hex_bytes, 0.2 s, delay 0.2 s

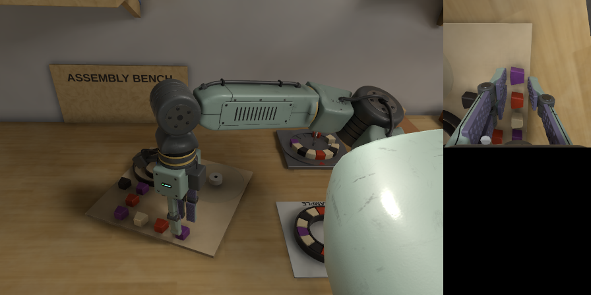R -65 485 453, 0 100 0, -35 0 -94, 29. Base. Camera 543, 2 57 82, 100 -3 0

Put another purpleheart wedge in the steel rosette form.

8067FF880800800800C11800800800
